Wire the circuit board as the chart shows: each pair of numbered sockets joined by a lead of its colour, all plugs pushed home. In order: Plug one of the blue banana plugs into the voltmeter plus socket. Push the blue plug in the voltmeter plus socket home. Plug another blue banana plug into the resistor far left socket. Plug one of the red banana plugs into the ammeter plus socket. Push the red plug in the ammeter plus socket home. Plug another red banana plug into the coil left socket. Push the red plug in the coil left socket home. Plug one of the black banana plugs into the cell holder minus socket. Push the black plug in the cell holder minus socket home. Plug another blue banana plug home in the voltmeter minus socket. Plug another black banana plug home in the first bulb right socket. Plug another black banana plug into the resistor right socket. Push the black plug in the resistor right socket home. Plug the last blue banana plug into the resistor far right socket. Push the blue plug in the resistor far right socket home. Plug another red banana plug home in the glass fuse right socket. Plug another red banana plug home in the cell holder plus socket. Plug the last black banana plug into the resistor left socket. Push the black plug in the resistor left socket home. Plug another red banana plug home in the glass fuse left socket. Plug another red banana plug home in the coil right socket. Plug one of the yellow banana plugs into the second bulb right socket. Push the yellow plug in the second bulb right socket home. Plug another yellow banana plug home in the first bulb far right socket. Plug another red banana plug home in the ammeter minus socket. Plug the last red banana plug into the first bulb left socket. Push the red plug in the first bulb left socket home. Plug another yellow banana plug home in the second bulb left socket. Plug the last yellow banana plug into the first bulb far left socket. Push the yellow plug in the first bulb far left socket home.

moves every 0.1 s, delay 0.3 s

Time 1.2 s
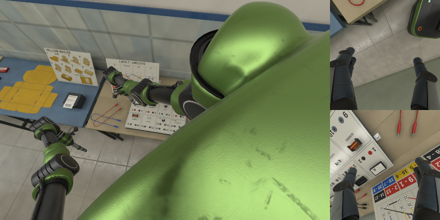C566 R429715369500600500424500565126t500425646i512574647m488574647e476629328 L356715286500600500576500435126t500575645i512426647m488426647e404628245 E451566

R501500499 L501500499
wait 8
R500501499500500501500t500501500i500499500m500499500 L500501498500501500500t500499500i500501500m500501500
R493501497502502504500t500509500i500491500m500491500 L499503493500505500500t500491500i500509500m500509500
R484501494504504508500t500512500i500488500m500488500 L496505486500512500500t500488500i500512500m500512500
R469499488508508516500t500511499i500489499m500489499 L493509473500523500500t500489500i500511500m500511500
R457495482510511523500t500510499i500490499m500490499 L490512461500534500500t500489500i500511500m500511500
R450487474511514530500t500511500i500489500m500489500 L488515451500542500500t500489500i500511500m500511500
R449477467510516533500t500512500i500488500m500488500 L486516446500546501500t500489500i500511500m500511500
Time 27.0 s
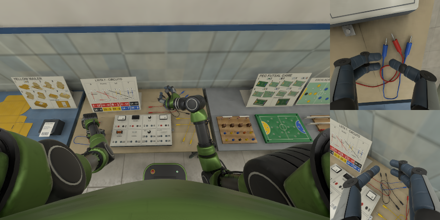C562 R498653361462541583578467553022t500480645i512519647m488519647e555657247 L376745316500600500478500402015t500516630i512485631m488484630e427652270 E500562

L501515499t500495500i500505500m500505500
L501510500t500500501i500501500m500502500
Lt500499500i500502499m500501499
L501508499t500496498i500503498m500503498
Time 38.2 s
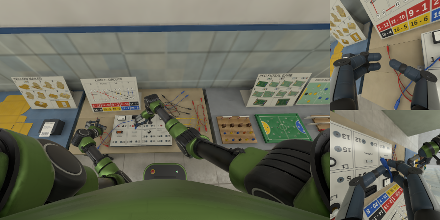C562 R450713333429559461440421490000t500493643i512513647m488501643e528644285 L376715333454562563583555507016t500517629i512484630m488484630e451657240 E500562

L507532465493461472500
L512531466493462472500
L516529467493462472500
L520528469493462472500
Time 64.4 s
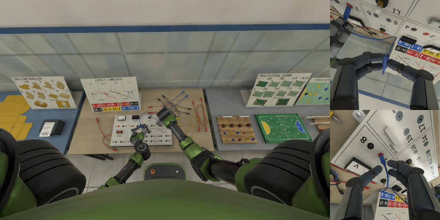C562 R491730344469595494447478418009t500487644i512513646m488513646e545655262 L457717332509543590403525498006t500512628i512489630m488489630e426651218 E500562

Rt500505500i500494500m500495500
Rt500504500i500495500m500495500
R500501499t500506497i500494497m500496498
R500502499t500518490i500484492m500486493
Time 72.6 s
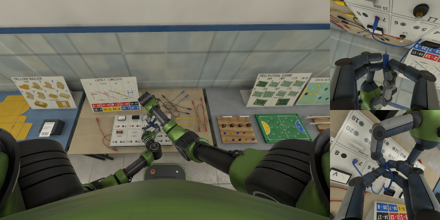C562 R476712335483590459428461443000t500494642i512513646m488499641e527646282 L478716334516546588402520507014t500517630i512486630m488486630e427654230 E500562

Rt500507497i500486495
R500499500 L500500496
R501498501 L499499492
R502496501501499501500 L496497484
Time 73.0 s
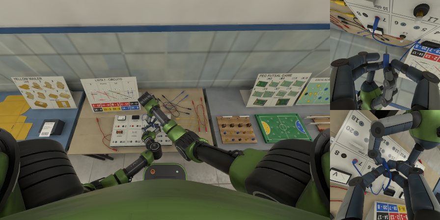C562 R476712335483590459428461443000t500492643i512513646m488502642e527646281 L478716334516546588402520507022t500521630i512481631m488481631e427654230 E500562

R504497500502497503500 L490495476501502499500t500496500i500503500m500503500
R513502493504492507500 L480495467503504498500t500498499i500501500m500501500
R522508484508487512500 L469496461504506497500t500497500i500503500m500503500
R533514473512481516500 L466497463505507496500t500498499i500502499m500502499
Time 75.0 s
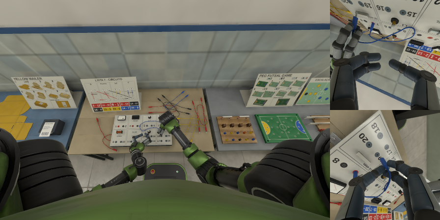C562 R492726323470591472462462416000t500492644i512513646m488501643e550657253 L464714316526540588405524518015t500516629i512484630m488485630e408645217 E500562

R501516498505500503500
R501515500
R501514500
R501514500
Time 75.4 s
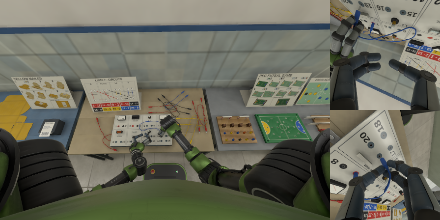C562 R492730323467592480463467413000t500492644i512513646m488501643e553657250 L464714316526540588405524518015t500516629i512484630m488485630e408645217 E500562

R502516500t500510496i500483492m500497499
R502515499t500513495i500480491m500495498
R502513499t500515493i500478489m500493496
R501510499t500517491i500476488m500491495
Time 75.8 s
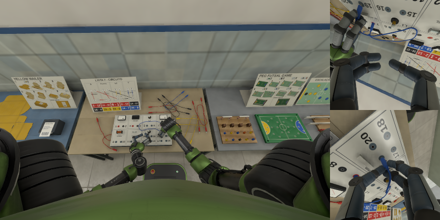C562 R492734323465592481464468412000t500493643i512513646m488501643e553657250 L464714316526540588405524518015t500516629i512484630m488485630e408645217 E500562

R500511498t500519490i500473486m500489494
R500511499t500519489i500471485m500489494
R500510500t500514493i500478490m500492496
R500507500t500505498i500492497m500498499
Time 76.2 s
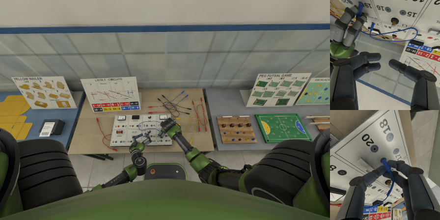C562 R492736324465592481464468412000t500495643i512514646m488500642e553657251 L464714316526540588405524518015t500516629i512484630m488485630e408645217 E500562

R500505500t500499500i500501500m500501500
R500503499t500497500i500501500m500502500
R499499498t500497500i500502500m500503500
R499497498t500496500i500503499m500505500
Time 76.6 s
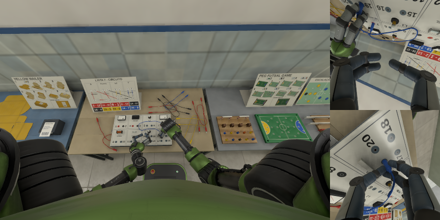C562 R492738324465592481464468412000t500495643i512515646m488500642e552657251 L464714316526540588405524518015t500516629i512484630m488485630e408645217 E500562

R500496498t500493502i500504500m500511503
R500497499t500492502i500502500m500512503
R500496500i500499500m500510503
R500491500t500496501i500498500m500507502
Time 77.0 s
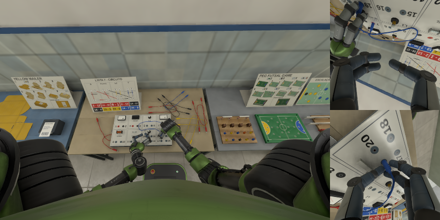C562 R492738323465592481464468412004t500490643i512518646m488504642e553657250 L464714316526540588405524518015t500516629i512484630m488485630e408645217 E500562

R500484500
R500478499
R500476499
R500482499
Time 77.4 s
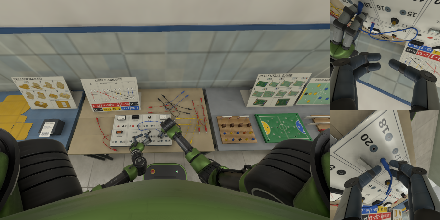C562 R492735323465592481464468412017t500483645i512518646m488516646e553657250 L464714316526540588405524518015t500516629i512484630m488485630e408645217 E500562

hold
hold
hold
hold
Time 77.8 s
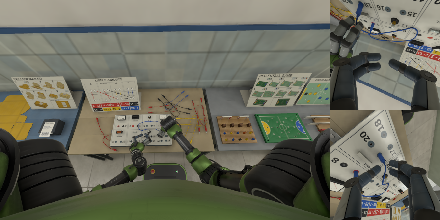C562 R492728323465592481464468412018t500482645i512518646m488517646e554657249 L464714316526540588405524518015t500516629i512484630m488485630e408645217 E500562

hold
R501496500500501500500 L498502501500496496500
R501491501499504502500t500497500i500502500m500503500 L495503504499491491500
R502483504498512507500 L491504508498483484500
R503477507498520512500 L487505512497475477500
R504473509496529517500 L484506514497469472500
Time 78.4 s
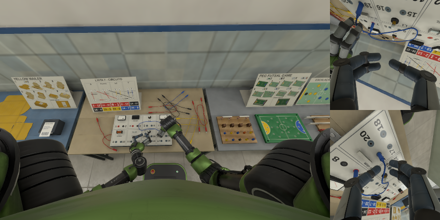C562 R492728323465592481464468413018t500482645i512518646m488517646e554657249 L464714316526540588405525517015t500516629i512484630m488485630e408645217 E500562

R505472511495536521500 L482507516497465470500
R505471513493540524500 L481507516497464469500
R505471514492541525500 L481507517497463469500
R505469515491541526500 L481507517498462468500
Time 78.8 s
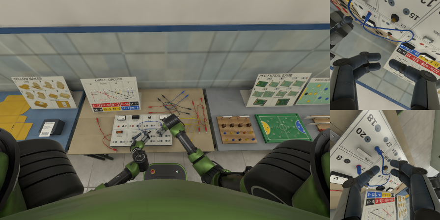C562 R492721325453587487452462421023t500479645i512519646m488520646e556657246 L460715319513537592411546494015t500516629i512484630m488485630e414647216 E500562

R504469515490540526500 L481507518499462469500
R504468516489540526500 L481507518500461469500
R504468516488540526500 L481506518500461470500
R504466516487539527500 L480506518500461470500
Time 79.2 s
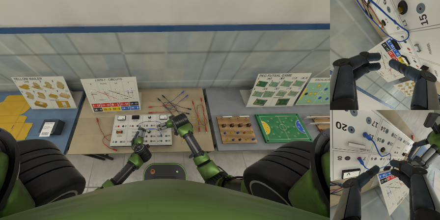C562 R493710330429570507436440452023t500479645i512519646m488520646e558657240 L453717325488539591442572461015t500516629i512484630m488485630e423650217 E500562

R503466516486538527500 L480506518500461471500
R503465517484537528500 L480506519500460471500
R503464518483537528500 L480506519499460471500
R503463519482536529500 L479506519499460471500
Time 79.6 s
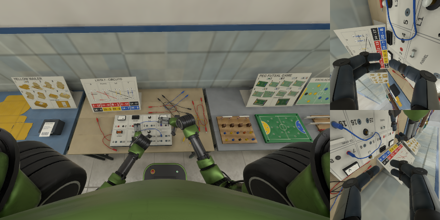C562 R494699336421550534444418489023t500479645i512519646m488520646e560656235 L446719331465548581491584446015t500516629i512484630m488485630e433653220 E500562

R502462519481535529500 L478505519499461471500
R502461519480533530500 L478505519499461471500
R502459520479532531500 L477505519498461470500
R502459520478531531500 L477506520497461470500
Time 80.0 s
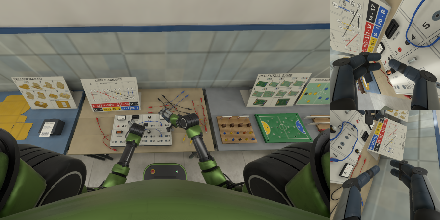C562 R495687342427535559475406524023t500479645i512519646m488520646e560656232 L439722336450562561542578454015t500516629i512484630m488485630e441655228 E500562

R502459521476530531500 L476506520497461470500
R502457521475528532500 L475506520495462470500
R502457521474527532500 L475506520494462469500
R502460520475523530500 L475506520493464468500
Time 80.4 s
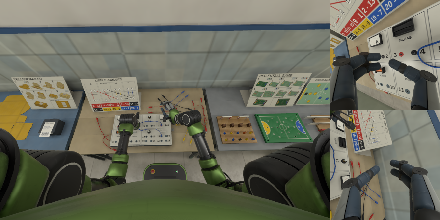C562 R496673349442528576519414547023t500479645i512519646m488520646e559656234 L432724342452580537580557480015t500516629i512484630m488485630e445657239 E500562

R502465518478520526500 L475506519492465469500
R502474513483514519500 L477505517491470472500
R501483508489509513500 L481504514492475476500
R501491503 L488502509495484484500
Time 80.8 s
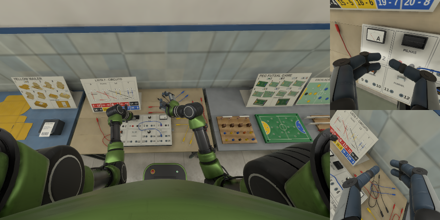C562 R497659356456534583561443555023t500479645i512519646m488520646e557657241 L424726348472595515595526517015t500516629i512484630m488485630e443657254 E500562

hold
L498500500
hold
L500500499500500500500
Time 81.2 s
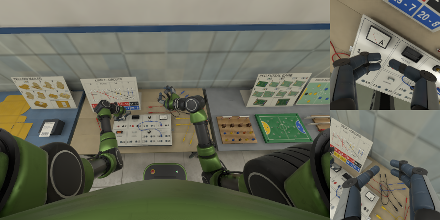C562 R497652360461540583577465554023t500479645i512519646m488520646e555657247 L418728353498600501590501544015t500516629i512484630m488485630e436655266 E500562

hold
B500503500
B500511500
B501523500
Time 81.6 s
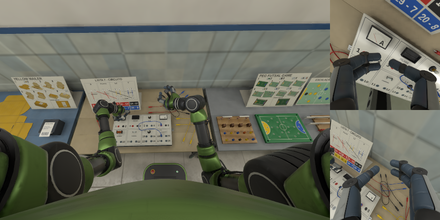C562 R497652360461540583577465553023t500479645i512519646m488520646e555657247 L418727353500600501589499546015t500516629i512484630m488485630e436654267 E500562

B502534499
B502544499
B502552499
B502558499
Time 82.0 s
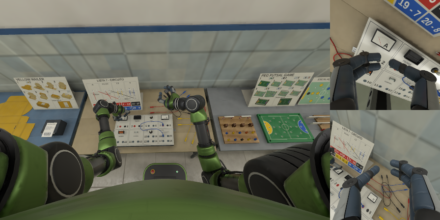C562 R497652360460540583577466553023t500479645i512519646m488520646e555657247 L417727353500600501589500546015t500516629i512484630m488485630e435654267 E500562

L499501499 B502560499
B502560499
B502557499
B502552499
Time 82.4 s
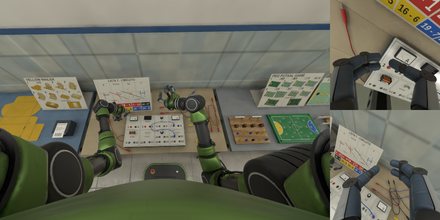C562 R497652360460540583577465553023t500479645i512519646m488520646e558657247 L418727353500600501589499546015t500516629i512484630m488485630e439654267 E500562

B501544500
B501534500
B501522500
B501511500
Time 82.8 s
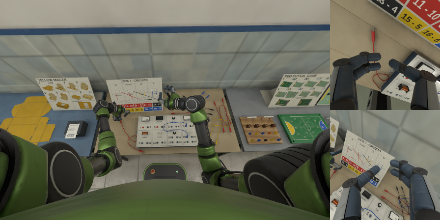C562 R498652360461540583577465553023t500479645i512519646m488520646e558657247 L418728353501600501589499546015t500516629i512484630m488485630e439654267 E500562

hold
hold
hold
hold
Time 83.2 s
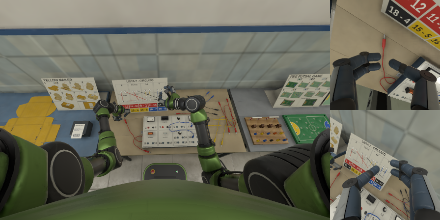C562 R498652360461540583577465553023t500479645i512519646m488520646e556657247 L419728353501600501589499546015t500516629i512484630m488485630e437654267 E500562

hold
hold
hold
hold
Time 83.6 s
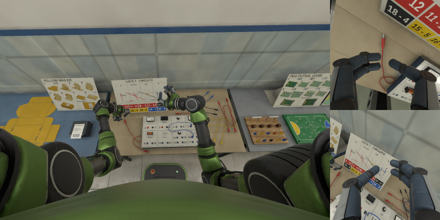C562 R497652360461540583577465553023t500479645i512519646m488520646e555657247 L418727353500600501589499546015t500516629i512484630m488485630e435654267 E500562

hold
hold
L499505500
L499511500
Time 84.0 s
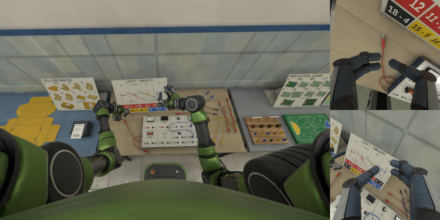C562 R497652360461540583577465553023t500479645i512519646m488520646e555657247 L418727353500600501589499546015t500516629i512484630m488485630e435654267 E500562

L498521501
L497530502
L496537502
L495540503
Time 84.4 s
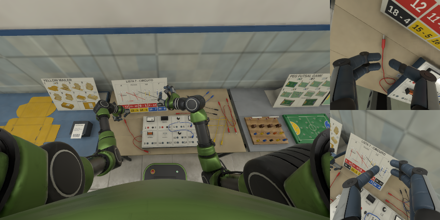C562 R497652360461540583577465553023t500479645i512519646m488520646e555657247 L417729353500600501589499546015t500516629i512484630m488485630e435654268 E500562

L495540503
L496538503
L497533501
L498527500500499501500t500496500i500504500m500504500
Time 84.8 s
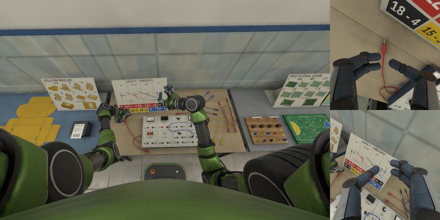C562 R497652360461540583577465553023t500479645i512519646m488520646e555657247 L416741354501600500589499546015t500516629i512484630m488485630e433653272 E500562

L499521499t500495500i500505500m500505500
L500516499t500495500i500505500m500505500
L501510499500500500500t500495500i500505500m500505500
Lt500499500i500501499m500501499
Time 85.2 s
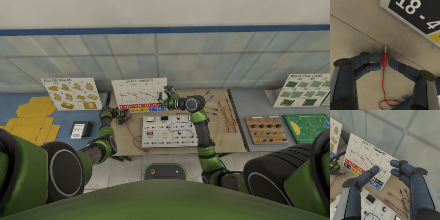C562 R497652360461540583577465553023t500479645i512519646m488520646e555657247 L415751355500600500589500546011t500514629i512486631m488486630e429650280 E500562

L500507498t500498499i500503498m500503498
L500504498t500496497i500505497m500505497
L499498498
L496490497500499500500t500496499
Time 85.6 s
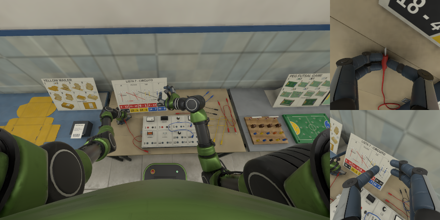C562 R497652360461540583577465553023t500479645i512519646m488520646e555657248 L414753356500600501588500547007t500511628i512487630m488488630e428648284 E500562

L489482497500496500500
L481476497500492500500
L472474496500489500500
L466473496500487500500
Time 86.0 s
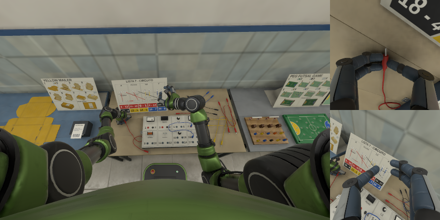C562 R498652360461540583577465553023t500479645i512519646m488520646e555657247 L414752355500600500588500547007t500512628i512488630m488489630e429649281 E500562

L464471494500486500500
L466468493500487500500
L470465491499489500500
L473462490499491500500
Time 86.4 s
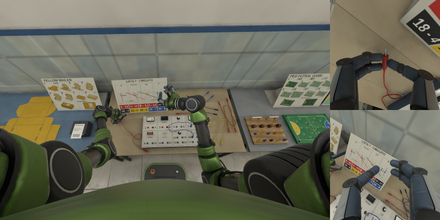C562 R497652360461540583577465553023t500479645i512519646m488520646e555657247 L405743354500600501582499557007t500512628i512488630m488489630e429651276 E500562

L474460489500491500500
L475460489500492500500
L475460488500492501500
L475461489499492501500
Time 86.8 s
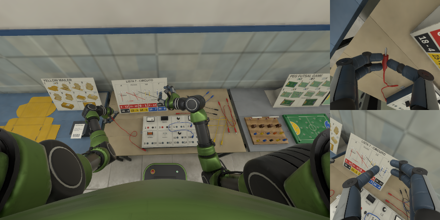C562 R497652360461540583577465553023t500479645i512519646m488520646e555657247 L395731352501600500574499567007t500512628i512488630m488489630e428652271 E500562

L478465490499493500500
L481470491500494500500
L487479494500496500500
L492487496500497500500
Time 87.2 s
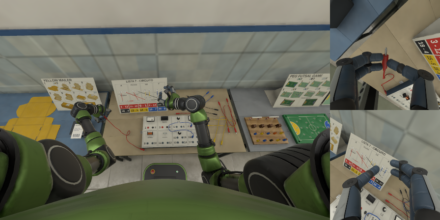C562 R497652360461540583577465553023t500479645i512519646m488520646e555657247 L387718348500600500567500574007t500512628i512488630m488489630e428653267 E500562

hold
hold
L500500499
hold
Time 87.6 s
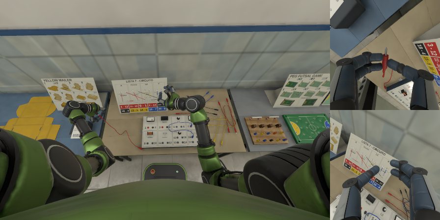C562 R498652360461540583577465553023t500479645i512519646m488520646e555657247 L383711346500600500564500577007t500512628i512488630m488489630e427653267 E500562

hold
hold
hold
hold
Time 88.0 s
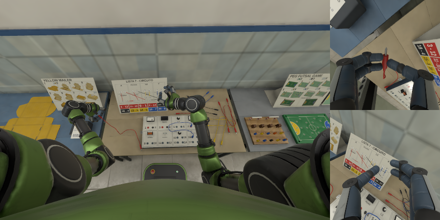C562 R497652360461540583577465553023t500479645i512519646m488520646e555657247 L382711346500600500563500577007t500512628i512488630m488489630e427653267 E500562

hold
hold
hold
hold
hold
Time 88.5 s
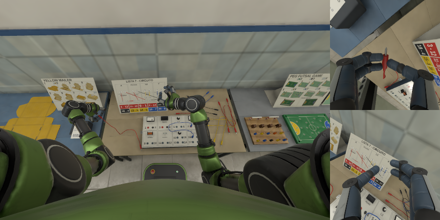C562 R497652360461540583577465553023t500479645i512519646m488520646e555657247 L382711346500600500564500577007t500512628i512488630m488489630e427653267 E500562

hold
R494505496500497498500 L497495497
R485510493500492496500 L492489495
R470519487500485493500 L484479491
R458527482500479490500 L478471487
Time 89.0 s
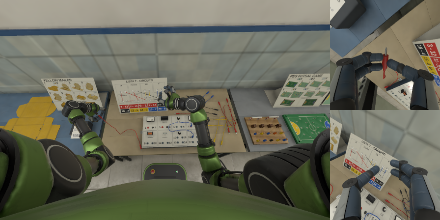C562 R497652360461540583577465553023t500479645i512519646m488520646e555657247 L382711346500600500564500577007t500512628i512488630m488489630e427653267 E500562

R447534479500474487500 L472463484
R441538476500470485500 L470459482
R437540475499468484500 L471460482499499499500
R436540474499468484500 L477465482497497497500
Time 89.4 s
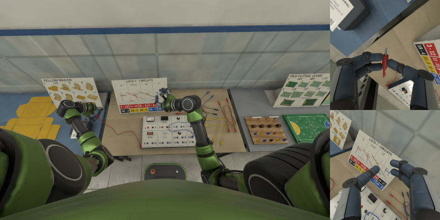C562 R489657357453543577567460563023t500479645i512519646m488520646e554657249 L378705344500600500563500577007t500512628i512488630m488489630e426653267 E500562

R436540474499468484500 L493477483493492492500
R436540474499468484500 L513492484489486487500
R436540475499468484500 L535510484484479481500
R436539475499468485500 L551524485481474476500
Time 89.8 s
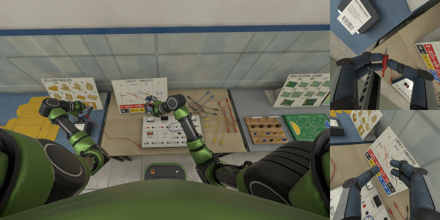C562 R469670349438552558535451580023t500479645i512519646m488520646e549656258 L369693338501600500563499578007t500512628i512488630m488489630e421652268 E500562

R437538475499469485500 L561532485479471473500
R439537476499470485500 L564535485478470472500
R443535477499473487500 L565536485478470472500
R450532479500477489500 L563535485478471473500
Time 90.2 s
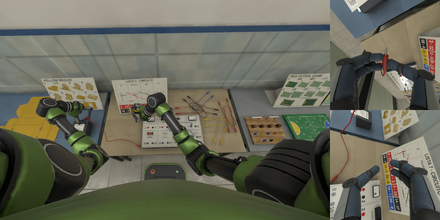C562 R448683340432564535495449586023t500479645i512520646m488520646e538653269 L377693333521597487546502589007t500512628i512488630m488489630e421652267 E500562

R461527483500484492500 L556531487481475476500
R472521488500490495500 L546525489485479481500
R484514492500495497500 L531517492490486487500
R492508496 L518510495
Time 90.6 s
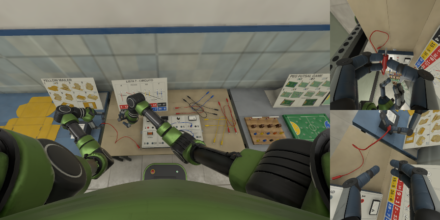C562 R429695333435575513462453579023t500479645i512520646m488520646e521644280 L399704328555580478517515597007t500512628i512488630m488489630e427654263 E500562

L508504497498496497500
hold
hold
Rt500501501
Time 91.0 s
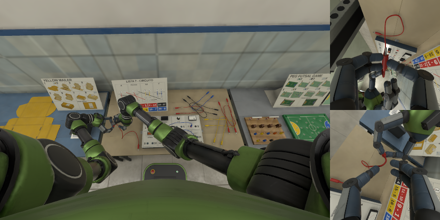C562 R421701330437578507452455576024t500479645i512520646m488520646e513639283 L411710326572566479502528596006t500512628i512488630m488489629e431655260 E500562

hold
hold
hold
hold
R501500499
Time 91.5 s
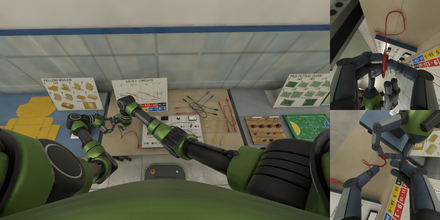C562 R421701330437578507452455575023t500479646i512520646m488520646e512638283 L412711326573565480501528596006t500512629i512489630m488489629e431655260 E500562

Rt500501499
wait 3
R498502498500500499500
R495505498500499499500
R489509496499498498500
R486513495499498497500t500504500i500496500m500497500
R486514495t500505500m500491500
R488512495i500496500m500496500
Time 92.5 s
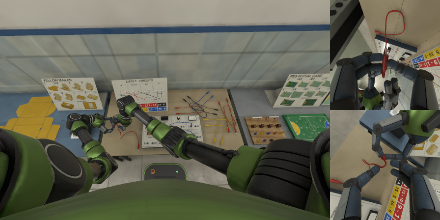C562 R420701329438578507452455575023t500480645i512520646m488520646e512638284 L412711326573565480501528596006t500512629i512489630m488489629e431655260 E500562

R492509496t500505500i500496500m500496500
R496506497t500504500i500496500m500497500
Rt500501500i500499500m500499500
Rt500507497i500495498m500495498
